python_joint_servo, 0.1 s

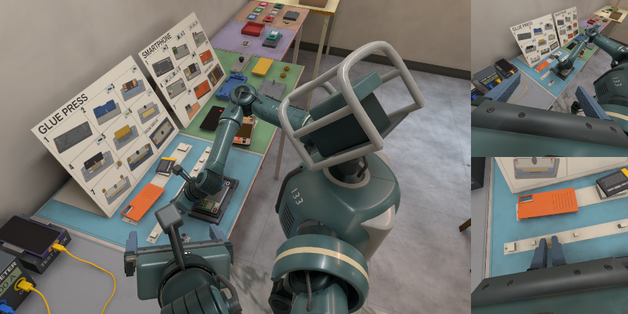R joints 94 22 -114 111 -136 75 106, 504 -67 56, 64 -6 -76, -6 -100 3, 11. L joints 57 96 0 108 -36 85 -25, 293 314 492, 47 -72 -50, -87 -48 -12, 110. Torso joints 487. Base. Camera 138 585 932, 18 -72 -67, -96 -27 4
right.servo_j([1.642, 0.391, -1.996, 1.936, -2.381, 1.317, 1.845])
right.gripper.move(0.011)
left.servo_j([0.997, 1.681, 0.009, 1.882, -0.625, 1.491, -0.433])
left.gripper.move(0.110)
torso.move(0.487)
base.move(0.000, 0.000, 0.000)

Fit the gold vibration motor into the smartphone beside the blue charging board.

right.servo_j([1.690, 0.535, -2.049, 2.098, -2.414, 1.335, 1.848])
right.gripper.move(0.009)
left.servo_j([1.033, 1.672, -0.023, 1.886, -0.634, 1.495, -0.427])
torso.move(0.489)
